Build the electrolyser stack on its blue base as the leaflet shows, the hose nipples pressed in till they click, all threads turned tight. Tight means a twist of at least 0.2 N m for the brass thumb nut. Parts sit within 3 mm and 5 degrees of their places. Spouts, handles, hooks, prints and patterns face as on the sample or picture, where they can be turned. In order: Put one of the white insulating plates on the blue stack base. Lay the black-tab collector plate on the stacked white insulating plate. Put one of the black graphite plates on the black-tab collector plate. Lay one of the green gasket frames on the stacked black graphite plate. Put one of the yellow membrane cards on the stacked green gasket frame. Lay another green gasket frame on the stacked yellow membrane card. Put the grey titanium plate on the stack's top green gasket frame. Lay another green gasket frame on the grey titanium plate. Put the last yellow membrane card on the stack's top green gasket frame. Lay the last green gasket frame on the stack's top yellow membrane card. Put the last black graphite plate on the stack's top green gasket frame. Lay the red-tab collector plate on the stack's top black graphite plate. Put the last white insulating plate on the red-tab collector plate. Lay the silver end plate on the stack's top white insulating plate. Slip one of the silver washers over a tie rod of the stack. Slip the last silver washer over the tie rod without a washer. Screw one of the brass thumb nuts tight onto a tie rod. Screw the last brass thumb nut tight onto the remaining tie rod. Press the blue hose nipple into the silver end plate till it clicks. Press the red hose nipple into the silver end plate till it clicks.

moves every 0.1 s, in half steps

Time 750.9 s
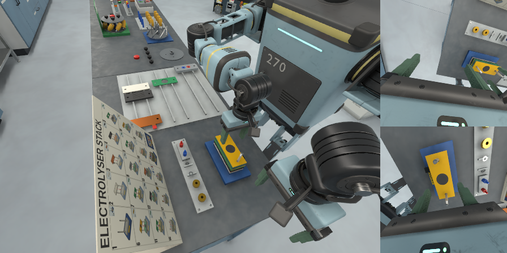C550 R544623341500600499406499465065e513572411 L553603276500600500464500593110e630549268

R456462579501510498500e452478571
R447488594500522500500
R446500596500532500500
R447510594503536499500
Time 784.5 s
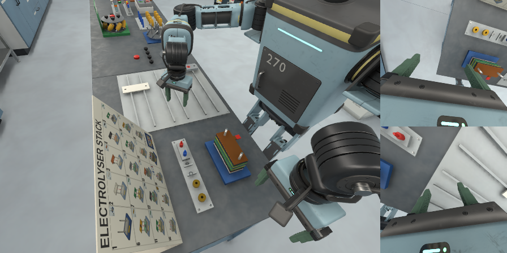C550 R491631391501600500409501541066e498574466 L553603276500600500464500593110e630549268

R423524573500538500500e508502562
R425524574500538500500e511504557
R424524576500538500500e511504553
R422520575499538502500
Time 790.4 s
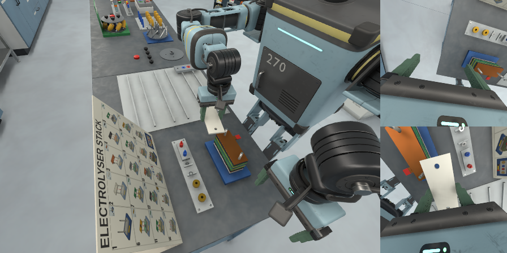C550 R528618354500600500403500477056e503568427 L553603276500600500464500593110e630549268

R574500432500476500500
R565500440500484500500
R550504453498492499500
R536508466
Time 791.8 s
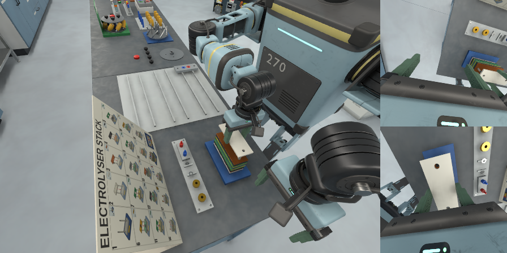C550 R546623338500600500407500464056e514570409 L553603276500600500464500593110e630549268

R500506500
R500510500
R500510500
R500508500
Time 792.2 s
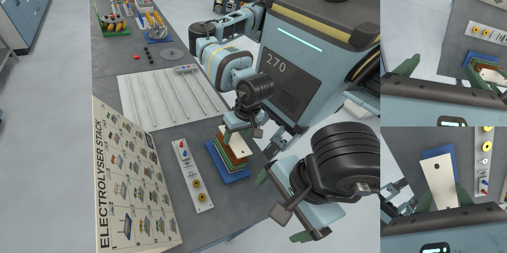C550 R546625338500600500407500464056e514571409 L553603276500600500464500593110e630549268

hold
hold
hold
R500516500
R500530500
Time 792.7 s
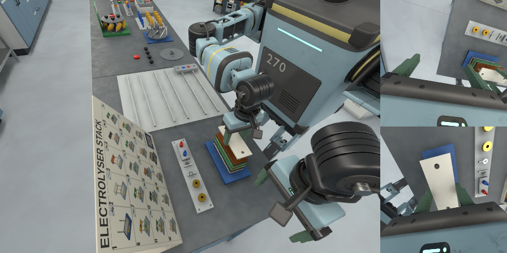C550 R546626338500600500407500464056e514572409 L553603276500600500464500593110e630549268

R499534502
R500528500
R500520500
R500510500500500500510
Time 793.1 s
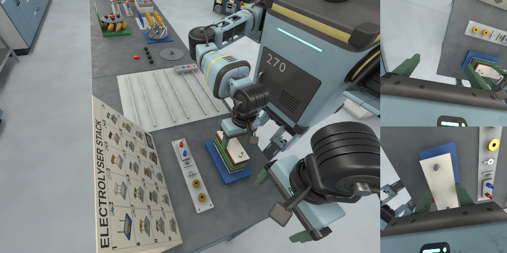C550 R546632338500600500407500464056e515575409 L553603276500600500464500593110e630549268

hold
hold
hold
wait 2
R500484500
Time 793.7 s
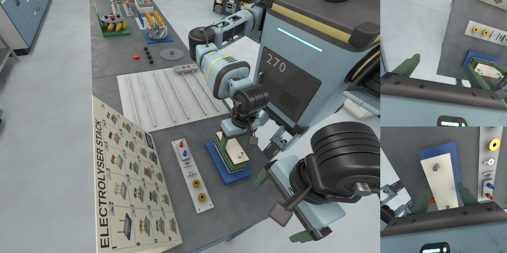C550 R546633338500600500407500464066e515575409 L553603276500600500464500593110e630549268

R500464504
R494446522
R490440545500502500500e471464534
R482458575502508501500
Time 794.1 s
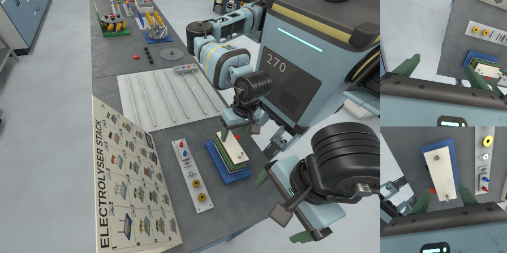C550 R545623343500600500407500464066e511570413 L553603276500600500464500593110e630549268

R476484597500514500500
R472502608501522498500
R472508608501530498500
R473514607503536499500
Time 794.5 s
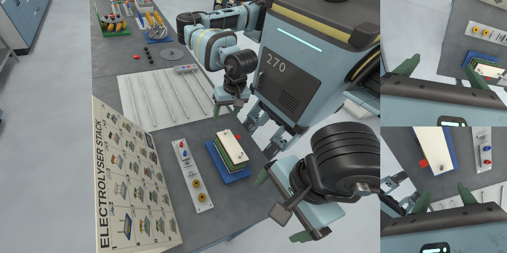C550 R539621365500600499402500479066e502570432 L553603276500600500464500593110e630549268

R474518608502536501500e473506607
R474520608500536500500
R473520607501536498500
R473522607501536498500
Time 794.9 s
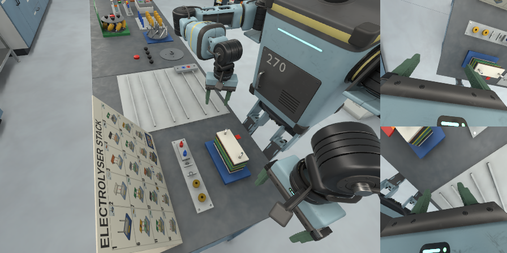C550 R533625388500600499400500506066e497572456 L553603276500600500464500593110e630549268

R473522607502536501500
R471522606502536501500
R471522606501536498500
R469522605501536498500
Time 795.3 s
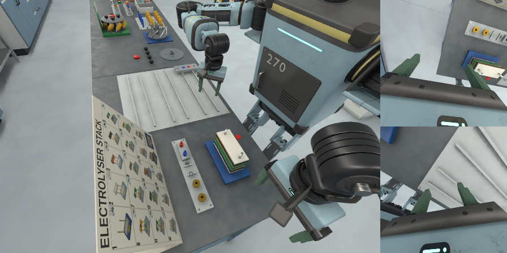C550 R527629410500600500405500533066e501574483 L553603276500600500464500593110e630549268

R469522605500536500500e550488624
R469520605502534501500e560482620
R469520605502534501500e570480615
R469522605500536500500
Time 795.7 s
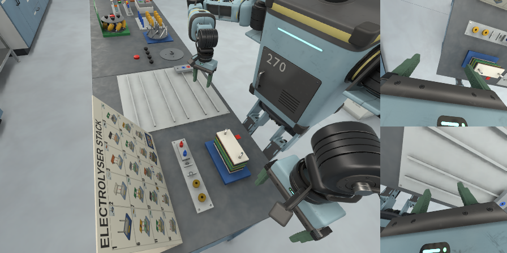C550 R521634433500600500417500556066e514571509 L553603276500600500464500593110e630549268

R471522606500536500500
R474520608500536500500
R476520609500536500500
R476520609502536501500
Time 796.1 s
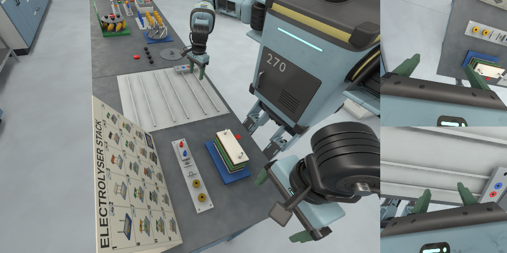C550 R515638455500600499435501576066e533565529 L553603276500600500464500593110e630549268

R479522608502534501500
R477522607500534500500e583474541
R475520606500532500500
R476518602500526500500
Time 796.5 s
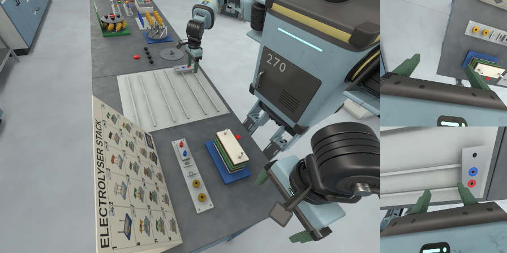C550 R510643478500600500456500590066e551559538 L553603276500600500464500593110e630549268

R478518594502518501500
R482514571
R489510547500502500500
R494504522
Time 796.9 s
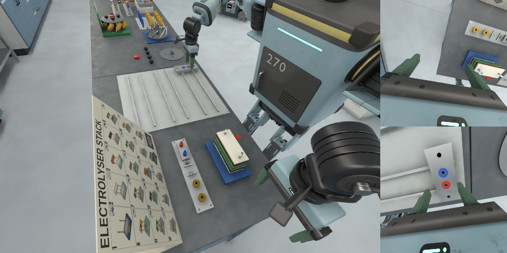C550 R507646494500600500464500593066e558556540 L553603276500600500464500593110e630549268

R499500506
hold
hold
hold
R489504496
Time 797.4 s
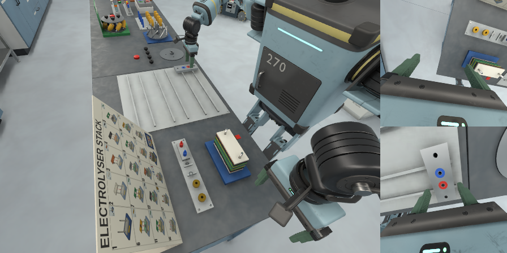C550 R507646495500600500464500593066e558556540 L553603276500600500464500593110e630549268

R480508491
R480520491
R485532494
R492530498
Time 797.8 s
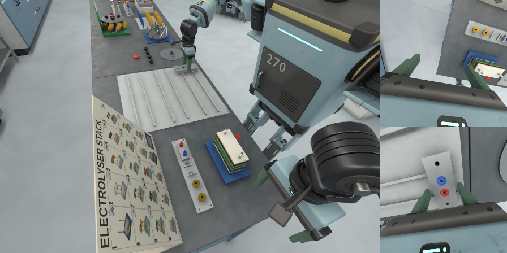C550 R503650493500600500464500593066e553558538 L553603276500600500464500593110e630549268

R497520498
hold
hold
R500500500
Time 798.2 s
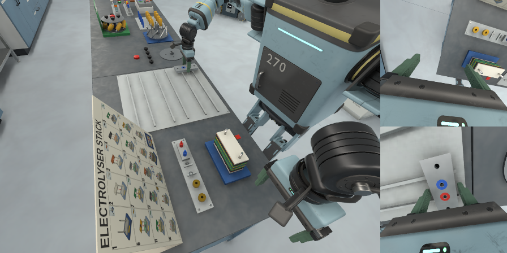C550 R502653493500600500464500593066e551558538 L553603276500600500464500593110e630549268

R500500500500500500486
hold
hold
hold
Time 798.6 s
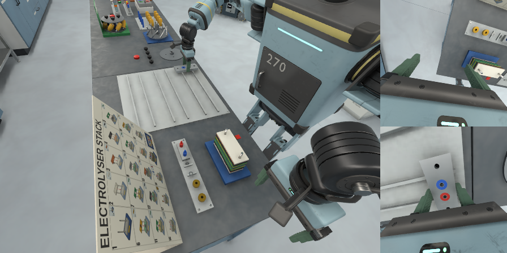C550 R502653493500600500464500593056e551558538 L553603276500600500464500593110e630549268

R500494500
R500482500
R502460492e518500506
R508438479500498500500
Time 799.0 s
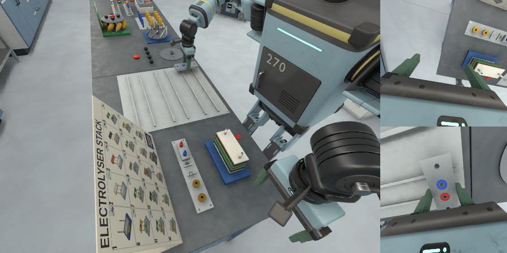C550 R503647492500600500464500593056e553558538 L553603276500600500464500593110e630549268

R514434452500494500500
R522450423500486500500
R526466399501476498500
R527474393500468500500
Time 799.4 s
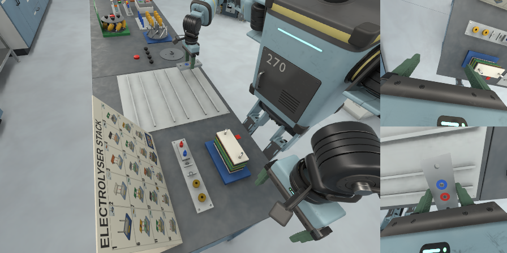C550 R507637475500600500451500587056e549559537 L553603276500600500464500593110e630549268

R530474393500466500500
R532474394500466500500
R530474393500464500500
R529476394498464499500
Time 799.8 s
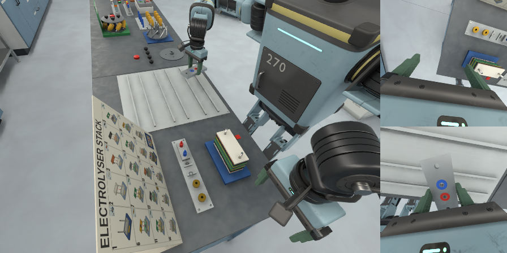C550 R514632452500600501430499572056e533565528 L553603276500600500464500593110e630549268

R530476393498464499500e409524422
R530474393500464500500e407518409
R530474393500464500500
R532476394500466500500
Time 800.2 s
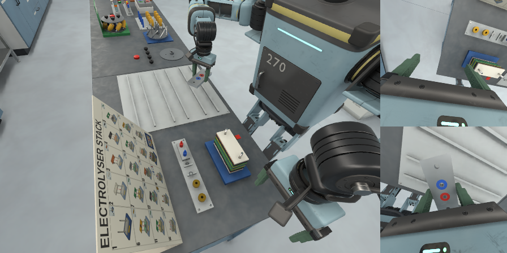C550 R520627430500600501414500551056e513570509 L553603276500600500464500593110e630549268

R529474394500466500500
R529474394498464499500
R532474394498464499500e453496373
R532474394500466500500e464490370
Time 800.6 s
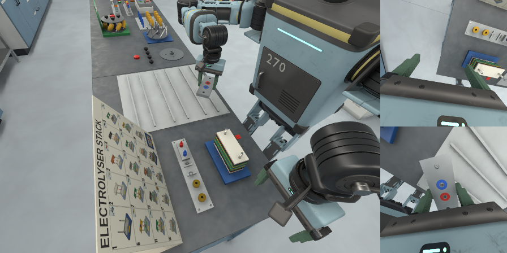C550 R527622407500600501404500527056e500571482 L553603276500600500464500593110e630549268

R530476393500466500500e475490372
R530478393498464499500e486492376
R531482395498464499500e498494381
R530484393499464502500e507492384
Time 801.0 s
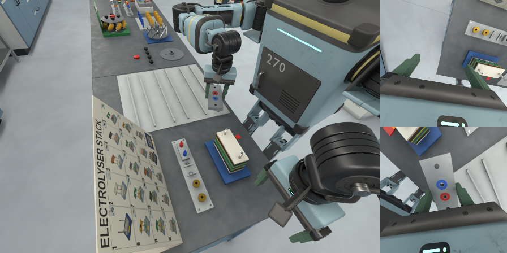C550 R533618384500600501400500501056e497570455 L553603276500600500464500593110e630549268

R530488393499464502500e515490386
R532494394500466500500e522494390
R530496393498466499500e531496395
R530496393498468499500e538494399
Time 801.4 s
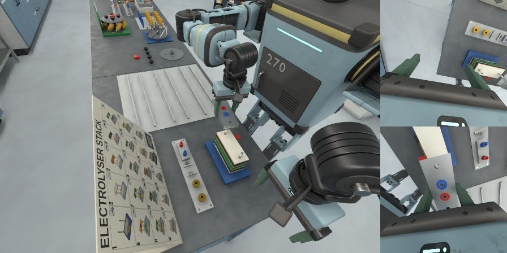C550 R540617361500600501403500475056e502568431 L553603276500600500464500593110e630549268

R529498399497474501500e542494409
R525500408499482502500e542496420
R518500425499490502500e537496436
R513506445e531500455
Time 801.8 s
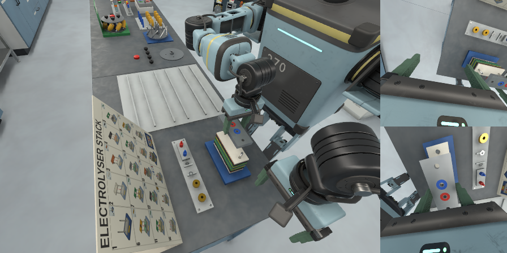C550 R545617343500600501407500464056e511567413 L553603276500600500464500593110e630549268

R508512463e521504473
R504514477e512506484
R502518489e504510493
R500514496e503508499
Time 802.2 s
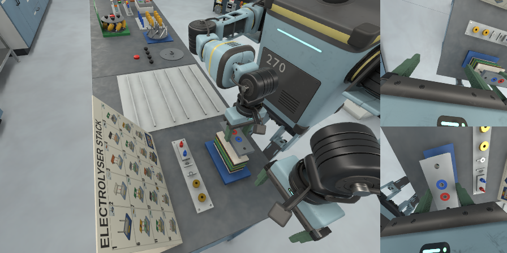C550 R546620338500600500407500464056e514569409 L553603276500600500464500593110e630550268

R501508498e502504501
Re500502500
hold
hold
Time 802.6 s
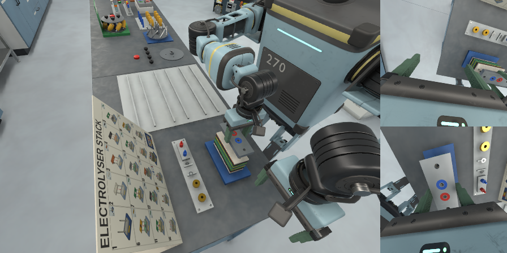C550 R546621338500600500407500464056e514569408 L553603276500600500464500593110e630550268

hold
hold
hold
R497502501
R497504501
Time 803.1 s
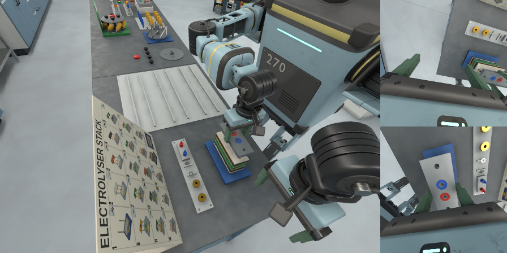C550 R546622338499600500407500464056e514569408 L553603276500600500464500593110e630549268

R498508499
R500508500
hold
R500500500
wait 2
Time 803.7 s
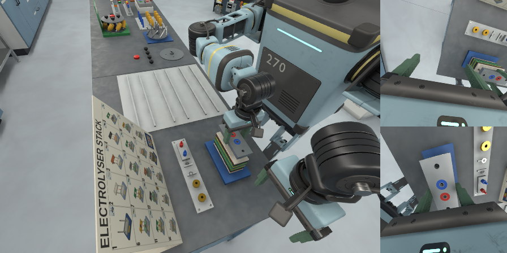C550 R546623338499600500407500464056e514570409 L553603276500600500464500593110e630549268

R500512500
R500526500
R500532500
R500528500
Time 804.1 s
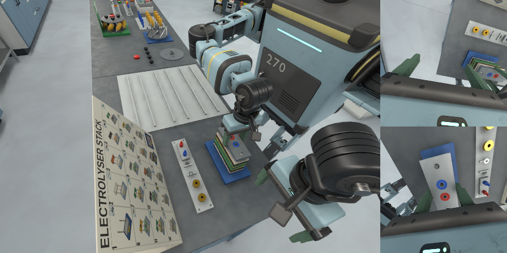C550 R546628338500600500407500464056e514573409 L553603276500600500464500593110e630549268

R500518500
R500508500500500500510
R500502500500500500509
hold
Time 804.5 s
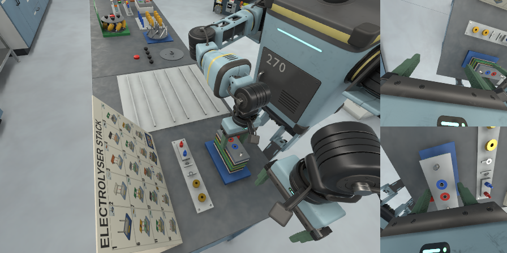C550 R546631338500600500407500464065e515574409 L553603276500600500464500593110e630549268

hold
hold
hold
R500484500 L489500512500500500460
R499466502 L476500525500500500460e475488507
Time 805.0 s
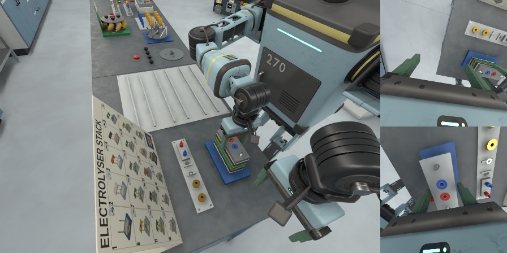C550 R546630338500600500407500464065e515574409 L552603277500600500464500593103e629549268

R492444518 L458500545500502500460
R481436537500502500500 L441498561499502502460
R464452562498512499500e459474559 L430500573500500500460
R453476584501524498500e450486582 L425500577500500500464
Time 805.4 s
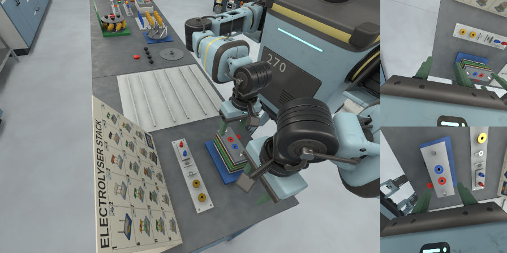C550 R542618346499600500406499467065e509568416 L541603289500600500465500594045e616547271

R448488593501532498500e451496592 L426500580
R450494594501536498500e458500596 L426500580
R450492594500538500500 L424498579
R451492592500538500500 L428502576
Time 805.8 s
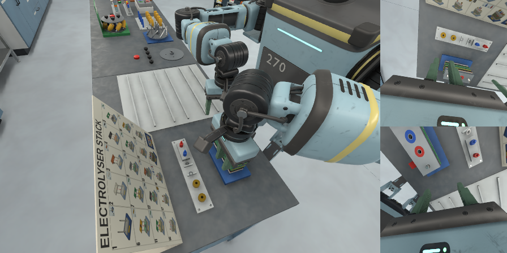C550 R531616366500600499400500492065e500567436 L525603306500600500465500594024e598546280

R448494593500536500500 L438528566e433508547
R448494593503536499500 L450556550e446520538
R449494591503536499500 L470582529e465536521
R450494589500536500500 L485600514e479550509
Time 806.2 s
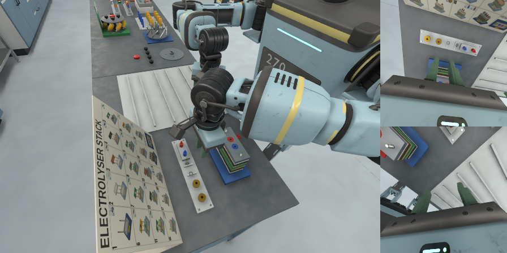C550 R520615386500600500402500520065e497568459 L514614317500600500465500594024e586550289

R452492586500534500500 L492604507e485552505
R457494582500530500500 L493604508e486552508
R467496562500518500500 L493594508e487548511
R477496540500508500500 L493578508
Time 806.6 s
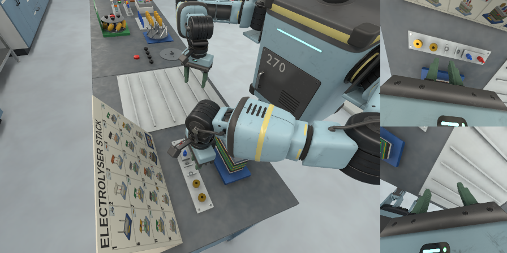C550 R511614402500600499408500540065e499567478 L513636319500600500465500594024e582561291

R489498519 L495560501
L497546501
L496532502
L498526503
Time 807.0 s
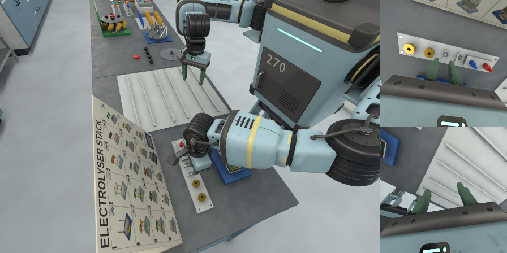C550 R509613405500600499409500540065e500567481 L512646320500600500465500594024e580568293

L499518502
L500512500
L500506500
hold
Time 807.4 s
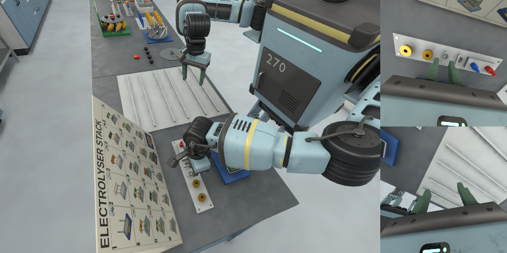C550 R509613405500600499409500540065e500567481 L512649320500600500465500594024e580569293

hold
hold
L500500500500498500500
hold
hold
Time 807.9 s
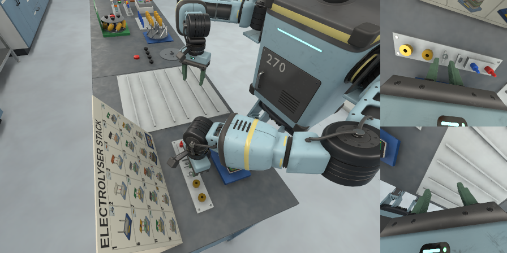C550 R509613405500600499409500540065e500567481 L512649320500600500464500593024e580569293

L495508501
L490516501
L491526499
L492528498
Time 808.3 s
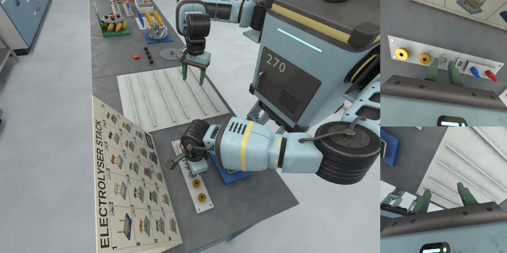C550 R509613405500600499409500540065e500567481 L510653320500600500464500593024e579572295

L496526500
L497516501
L500508500
hold
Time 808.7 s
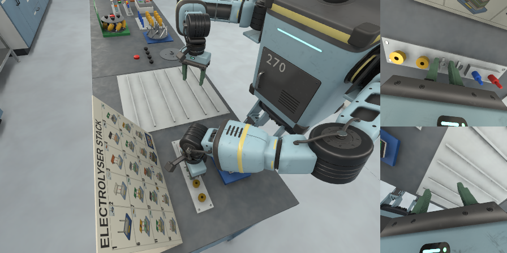C550 R509613405500600499409500540065e499567481 L510656320500600500464500593024e578574296

hold
L500500500500500500488
hold
hold
hold
